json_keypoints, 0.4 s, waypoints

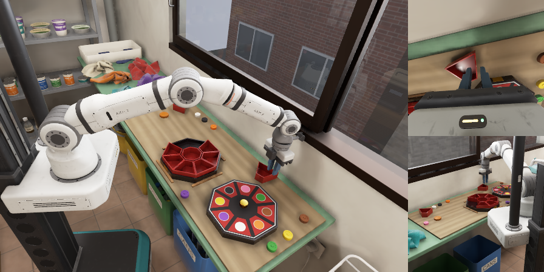R 784 -1 898, -1 0 -100, 35 -94 0, 20. Base. Camera 397 -691 1601, 12 79 -61, 99 -10 6
{"arm": {"points": [784.6, -0.8, 1018.1, 776.7, 17.9, 898.1, 790.6, -19.3, 898.0]}, "base": [0.0, 0.0, 0.000]}

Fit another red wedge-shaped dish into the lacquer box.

{"arm": {"points": [784.6, 0.0, 994.9, 777.5, 18.7, 874.9, 791.3, -18.6, 874.9]}, "base": [0.1, 0.0, 0.000]}
